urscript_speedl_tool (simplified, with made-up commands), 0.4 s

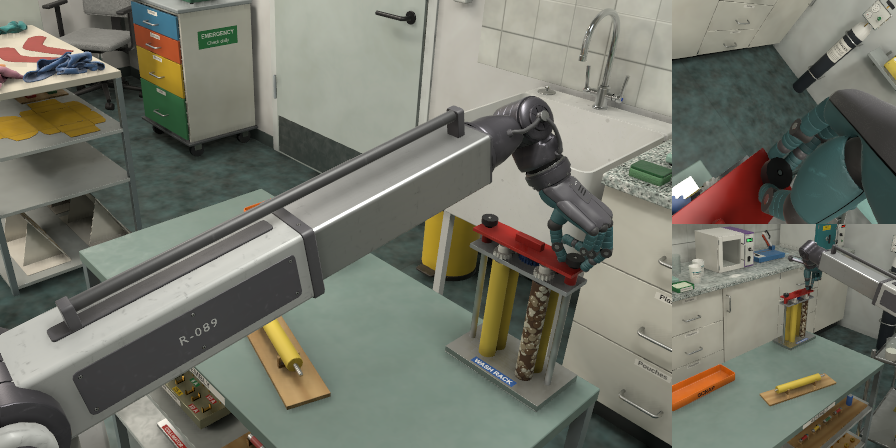R 379 546 878, 0 100 0, 89 0 -47, 21, tips 16 29 122, 24 64 123, 6 65 123, -8 31 77, -18 32 70. Base. Camera 818, 1 49 87, 100 -2 0

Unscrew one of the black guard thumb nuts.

speedl(in_tool([0.000, 0.000, 0.000, 0.00, 0.00, -1.91]), a=5)
rq_move(241)
set_thumb([0.001, 0.010, -0.003])
set_index([-0.001, -0.006, -0.001])
set_middle([0.000, -0.004, -0.002])
set_ring([0.000, -0.002, -0.010])
set_little([0.003, -0.002, -0.012])
set_base([0.000, 0.000, 0.000])
